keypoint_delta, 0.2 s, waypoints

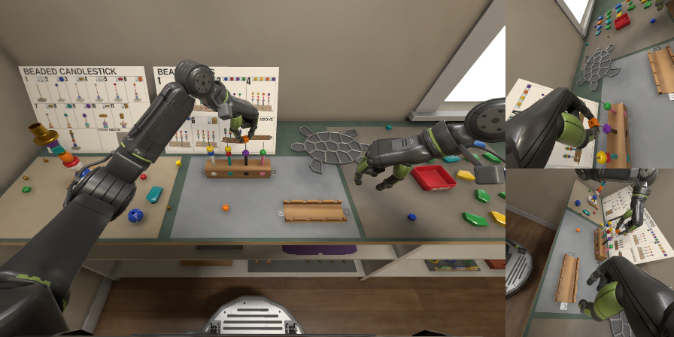R 277 393 281, 0 100 -1, -94 1 35, 17, tips 15 24 124, 15 70 126, 6 43 74, -10 40 66, -21 39 60. L -23 400 455, 0 100 1, -86 0 -50, 4, tips 15 -32 124, 16 -59 126, 7 -45 65, -10 -41 58, -22 -41 53. Base. Head 0 50. Camera 567, 0 77 64, 100 0 0

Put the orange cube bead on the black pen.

R500500500495500501504500498t500500500i499500500m500500500r500500500l500500500 L501501500504500501496500497t501491497i501508497m500500500r500500500l500501500 B500500500
